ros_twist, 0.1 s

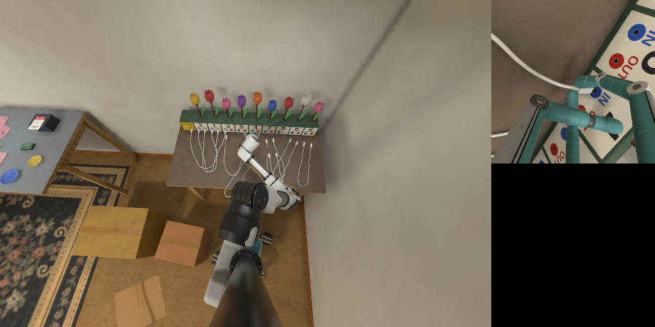R 161 -741 889, 16 -62 -77, 19 -74 64, 35, tips 0 54 154, 9 3 198, -8 4 198. Base. Head -72 66. Camera -10 -67 1991, 12 -38 -92, -95 -31 0

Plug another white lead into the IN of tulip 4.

twist: {linear: {x: -0.005, y: -0.013, z: 0.004}, angular: {x: 0.00, y: 0.00, z: 0.00}}
gripper: {position: 0.020}
thumb: {thumb_x: 0.000, thumb_y: 0.000, thumb_z: 0.000}
index: {index_x: 0.000, index_y: 0.000, index_z: 0.000}
middle: {middle_x: 0.000, middle_y: 0.000, middle_z: 0.000}
cmd_vel: {linear: {x: 0.000, y: 0.000}, angular: {z: 0.00}}
head: {pan: 0.00, tilt: 0.00}
